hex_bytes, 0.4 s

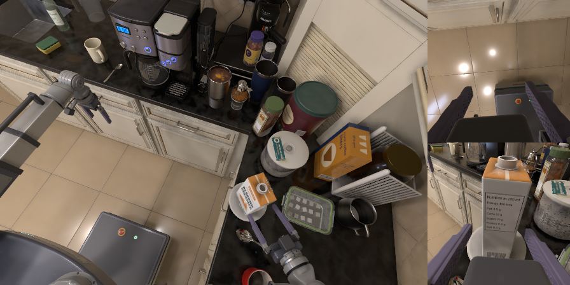R 208 678 94, -32 39 86, 94 1 35, 80. L -468 822 526, 0 100 0, 95 0 -32, 80. Camera 1725, 6 89 45, 100 -7 0

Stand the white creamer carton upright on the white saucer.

7E28066027FA8C3804004800800800800800800000
